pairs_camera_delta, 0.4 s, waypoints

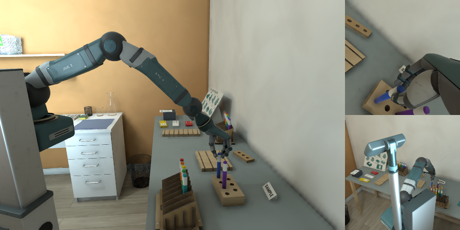R 193 163 878, 2 97 26, 100 -3 4, 12, tips 15 33 124, 24 60 126, 7 60 126. Base. Camera 534, -2 -97 -26

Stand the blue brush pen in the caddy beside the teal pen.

position x=+0 y=+1 z=+0 grip=-12 thumb thumb_x=+1 thumb_y=+7 thumb_z=-1 index index_x=+0 index_y=-6 index_z=-1 middle middle_x=+0 middle_y=-5 middle_z=-1 | base forward=+0 left=+0 turn_left=+0.0
